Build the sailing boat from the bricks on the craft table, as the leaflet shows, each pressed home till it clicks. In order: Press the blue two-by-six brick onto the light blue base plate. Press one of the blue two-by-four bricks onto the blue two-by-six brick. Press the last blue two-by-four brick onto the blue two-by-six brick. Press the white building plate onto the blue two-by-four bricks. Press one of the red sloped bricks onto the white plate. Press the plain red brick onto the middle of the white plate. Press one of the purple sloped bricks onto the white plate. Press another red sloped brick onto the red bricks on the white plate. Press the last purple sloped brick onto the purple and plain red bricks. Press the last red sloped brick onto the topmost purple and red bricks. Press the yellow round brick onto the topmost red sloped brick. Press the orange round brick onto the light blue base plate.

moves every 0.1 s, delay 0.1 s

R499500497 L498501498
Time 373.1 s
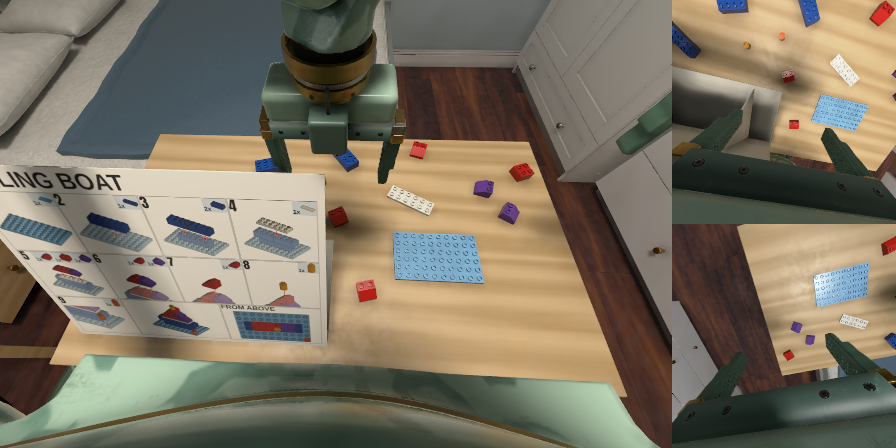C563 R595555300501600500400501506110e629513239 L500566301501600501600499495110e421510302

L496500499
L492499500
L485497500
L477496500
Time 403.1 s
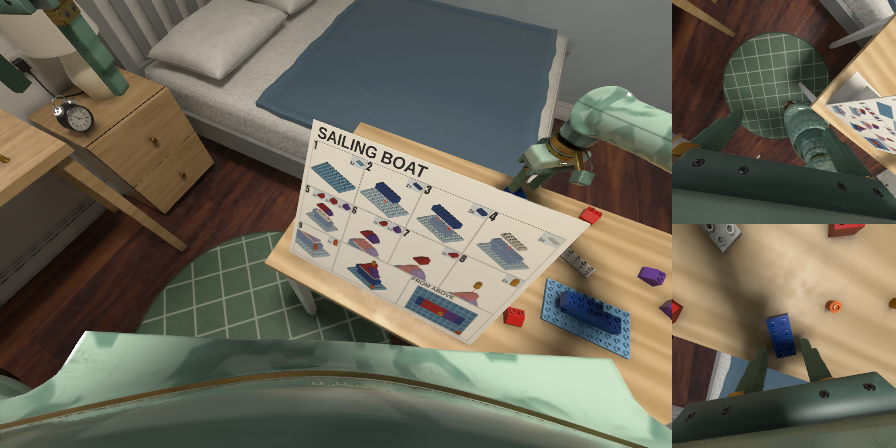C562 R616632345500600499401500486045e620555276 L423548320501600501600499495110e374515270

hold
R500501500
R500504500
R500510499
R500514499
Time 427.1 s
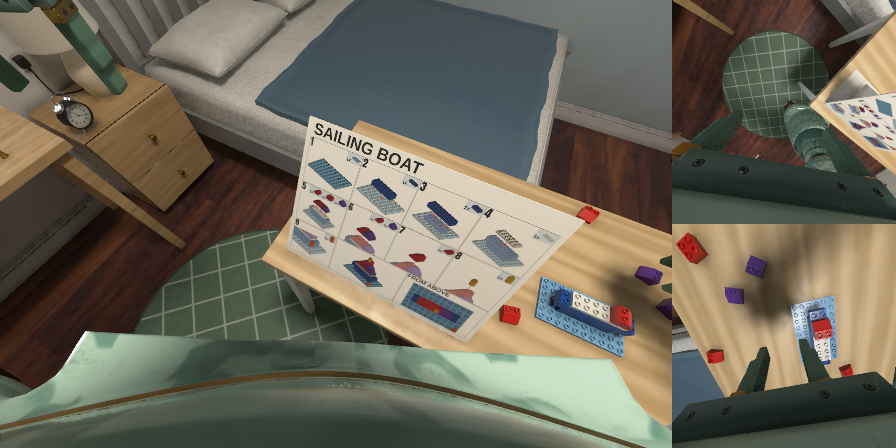C562 R645609282500600500454500411042e637528215 L423548320501600501600499495110e373514270

B480470509
B478466510
B477464510
B476463510
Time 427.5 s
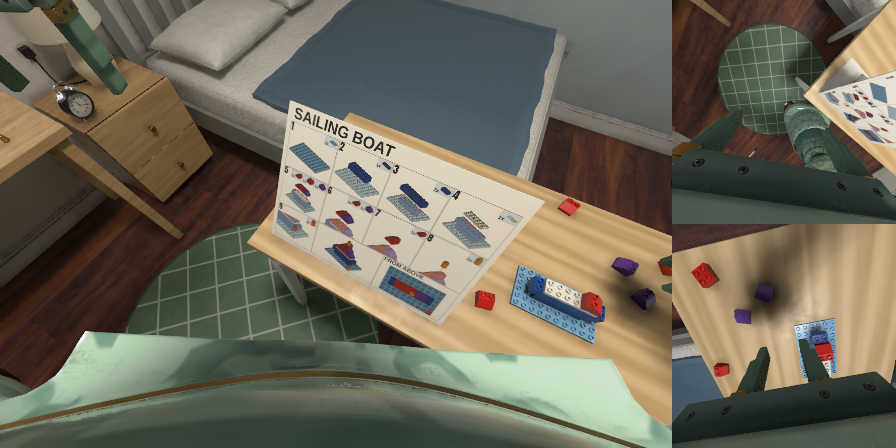C562 R644609282500600500454500411042e638528215 L423548320501600501600499495110e374514270

B475463511
B475464511
B478466510
B481470509
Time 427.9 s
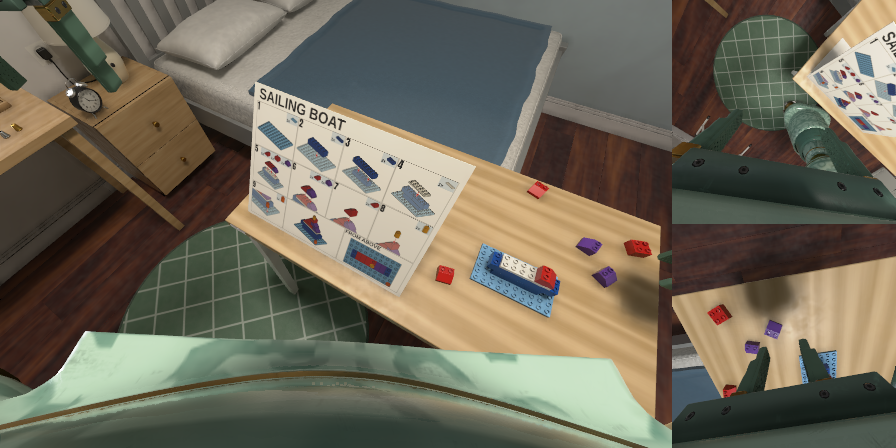C561 R639611286499600501454501411042e627528222 L418545323499600502600501495110e363515276

B483475509
B486479506
B490484503
B494491502
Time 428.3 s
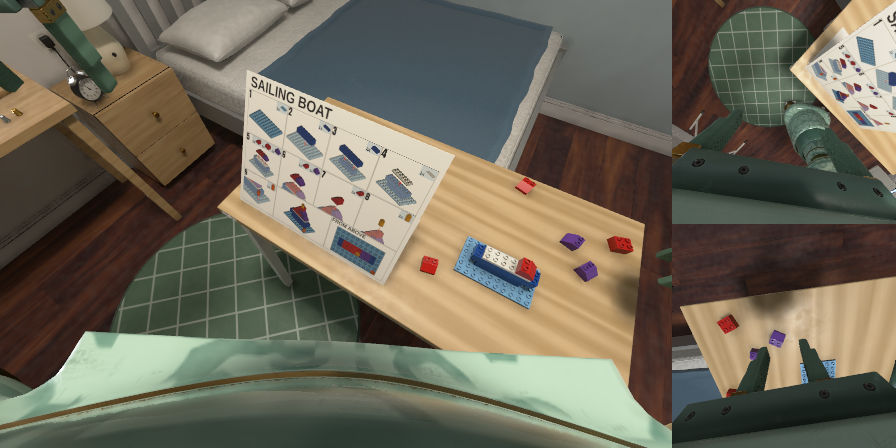C561 R639609286500600501454501411042e630528221 L417546323500600501600500495110e365516274

hold
hold
hold
hold
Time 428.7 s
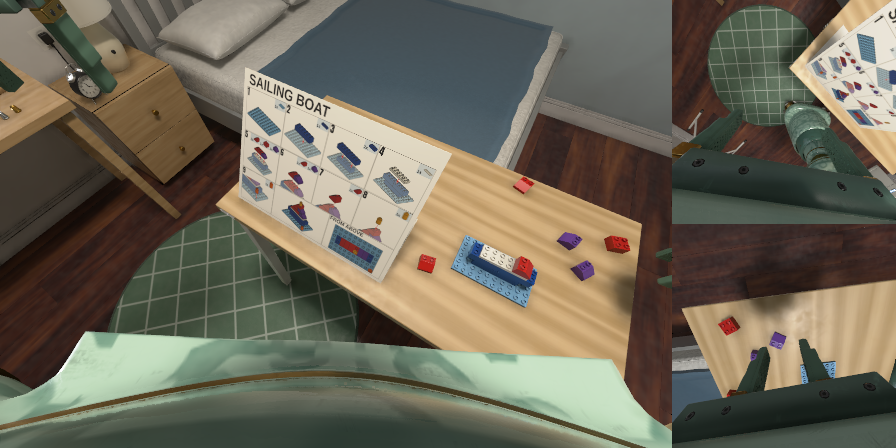C561 R639608285500600501454501411042e633527220 L417547323500600501600500495110e367516272

hold
hold
hold
hold
R505505509500499500503 L498503501500500500500
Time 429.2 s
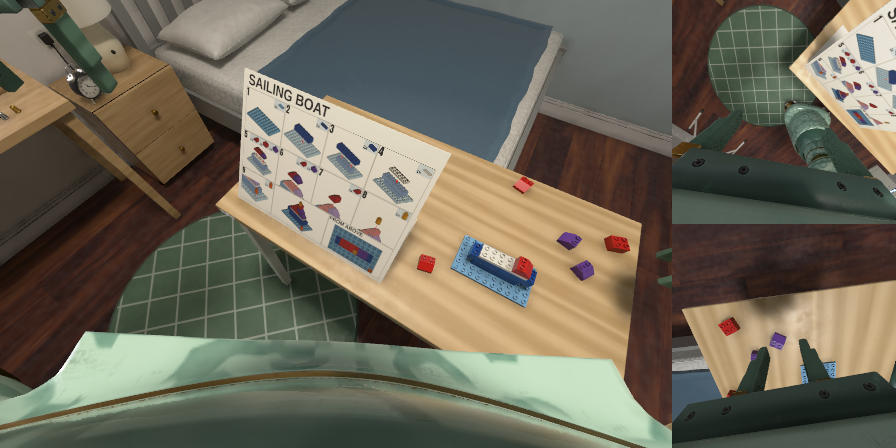C561 R639609285500600501454501411042e632527220 L417547323500600501600500495110e367516272

R512512519500497500500
R522522532499492500500
R530530542499488500500
R531535544500486500500
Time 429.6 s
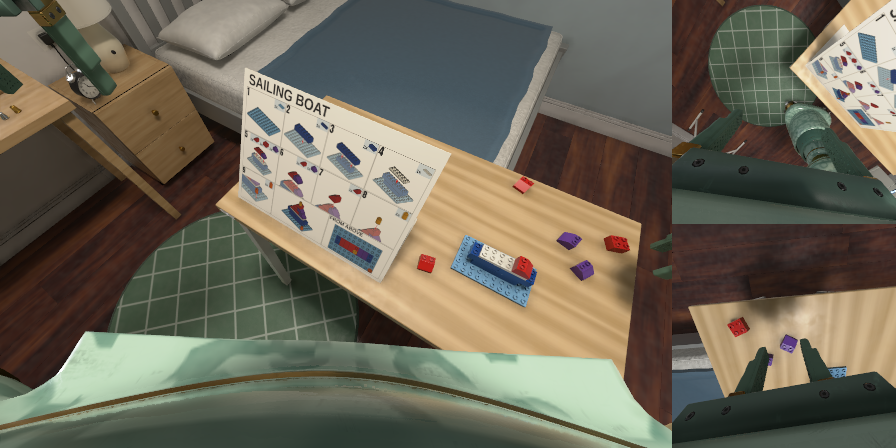C561 R645614293500600500459500409045e634533228 L417547323500600501600500495110e367516272

R528534540500487500500
R519528528500492499500
R509520515 L499502503
R503513506
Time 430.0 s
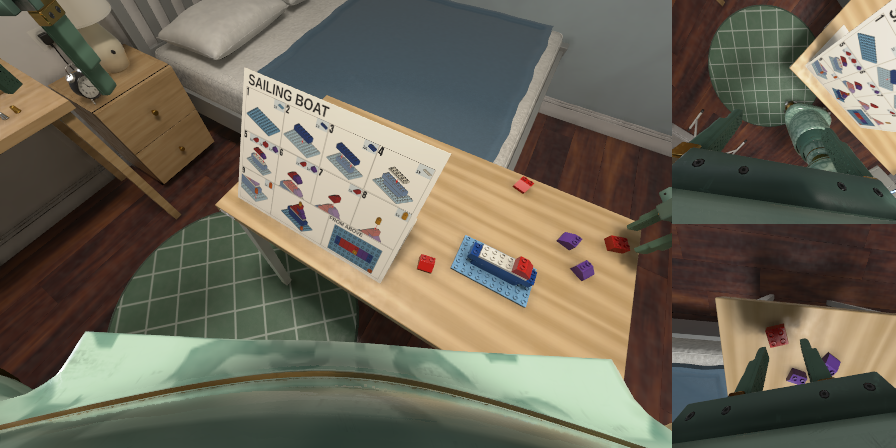C561 R657627308499600499476499403045e632545247 L417547322500600501600500495110e367516272

R499507502
hold
R497501501
hold
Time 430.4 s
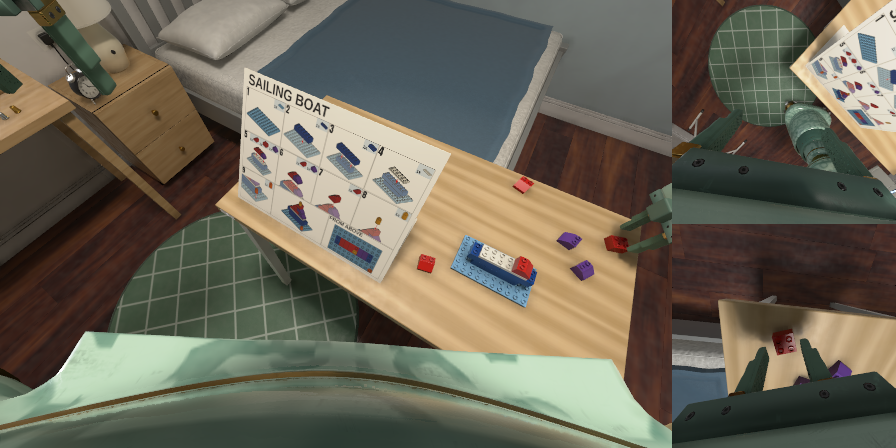C561 R659631310500600500476500403045e631547250 L417547323500600501600500495110e367516272

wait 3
R496501501
R495501502
hold
hold
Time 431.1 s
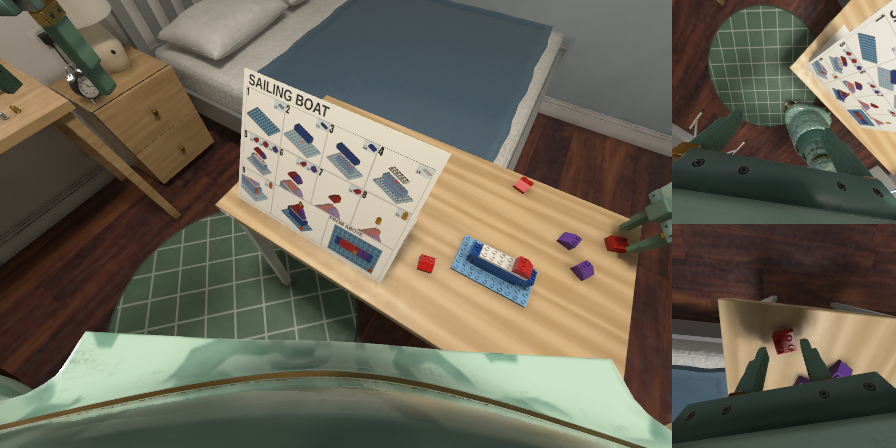C561 R658631310500600500476500403045e631547250 L417547323500600501600500495110e367516272

R498501500
R498506500
R497512500
R497515500
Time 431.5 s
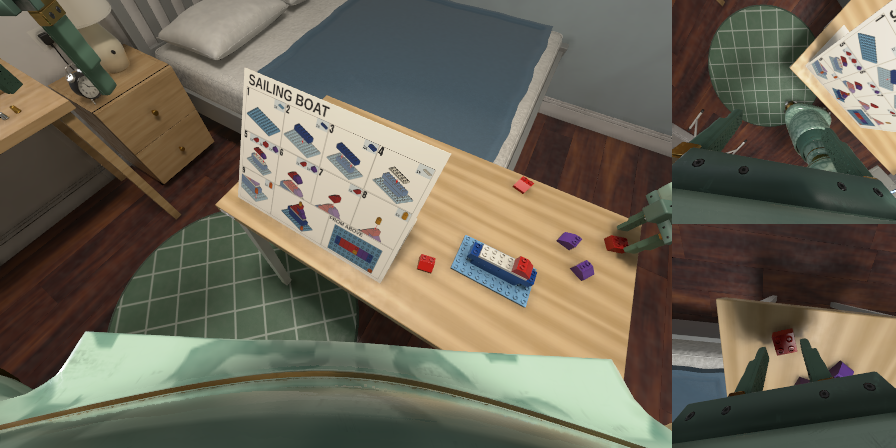C561 R658633310500600500476500403045e631547250 L417547323500600501600500495110e367516272

R497514500
R497510500500499501500
R497506500500499501460
R498503501500500500460
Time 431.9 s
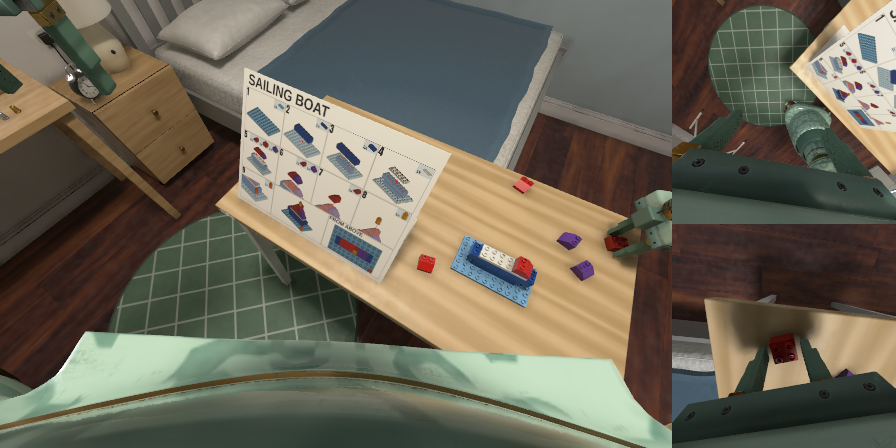C561 R658638310500600500477500403044e630550252 L417547323500600501600500495110e367516272

R498501501500500500469
hold
R497499500
R494492500
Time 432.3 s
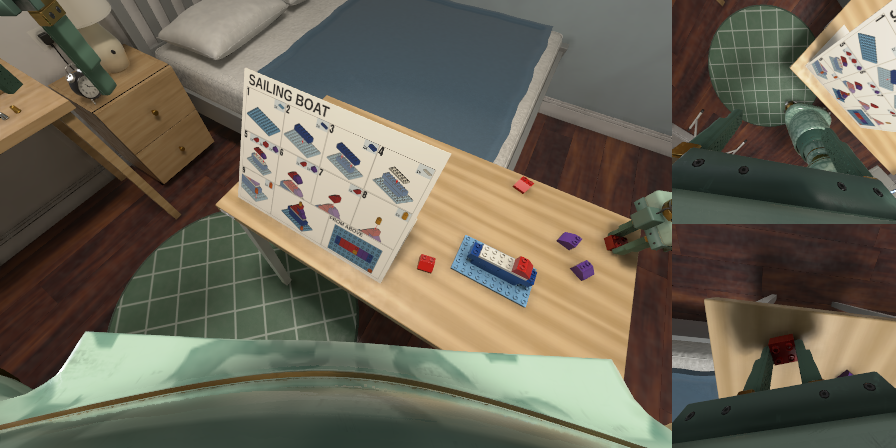C561 R658638310500600500477500403031e630550252 L417547323500600501600500495110e367516272

R488482499499501500500
R472474496499502500500
R456470493499504500500
R446471491499506500500
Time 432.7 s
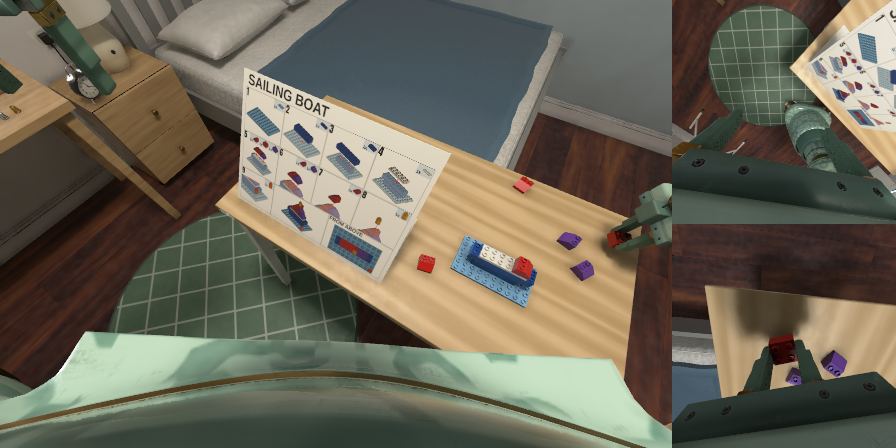C561 R650629309501600501474501403031e632546247 L417547323500600501600500495110e367516272

R441475490499508501500
R438478490499509501500
R437481490499509501500
R436483490499508501500
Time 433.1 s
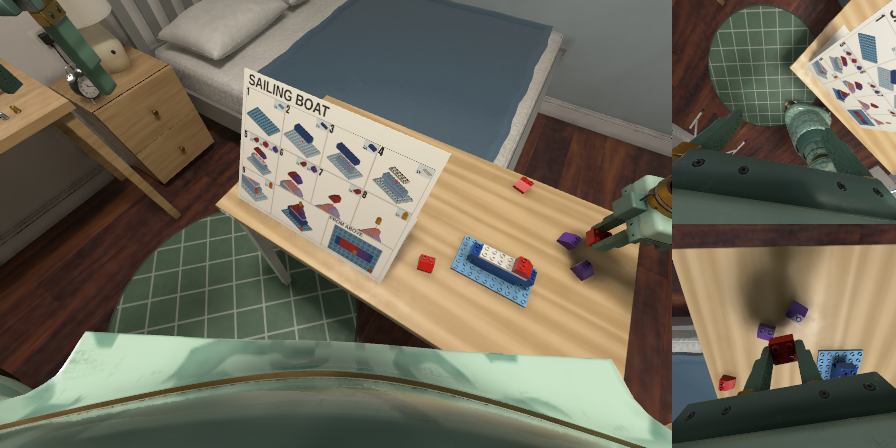C561 R629619304501600501464502407031e633539239 L417547323500600501600500495110e367516272

R435487490499508501500
R434492490498509501500
R436499491498508501500
R447514493499506501500
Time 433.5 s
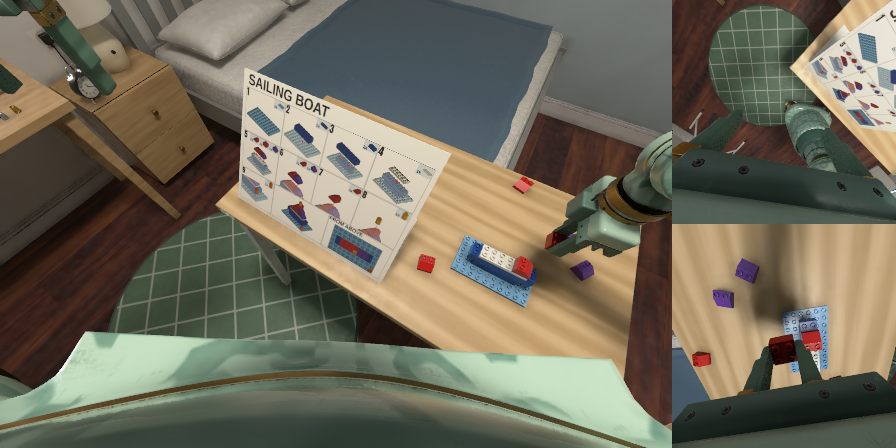C561 R599612299501600501451501413031e633540241 L417547323500600501600500495110e367516272

R461525495499504501500e499505505
R478525497
R490520499
R496516500
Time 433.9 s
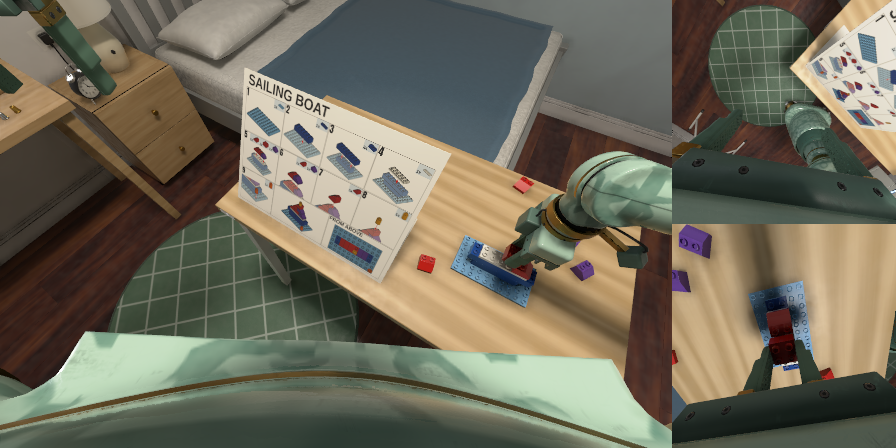C561 R586620297501600500447500415031e631546250 L417547323500600501600500495110e367516272

R498515500
hold
R498503502
hold
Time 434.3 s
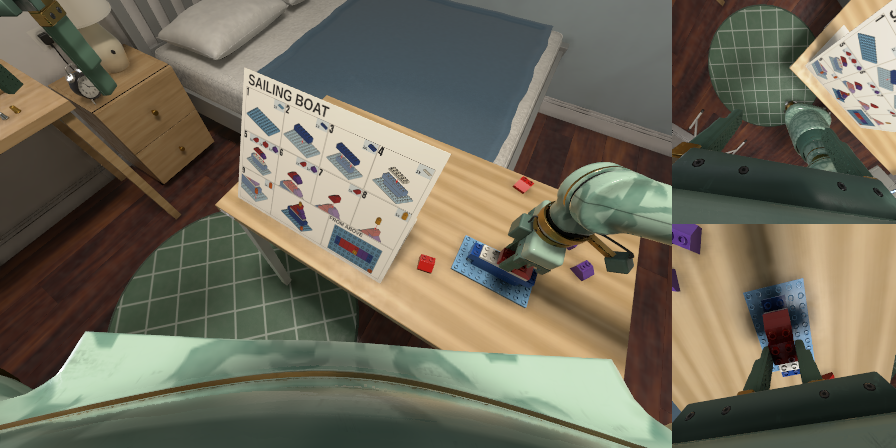C561 R585625296500600500447500415031e630548251 L417547323500600501600500495110e367516272

R498502501
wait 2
R498500502
R498498501500500501500
R498498501503501504500
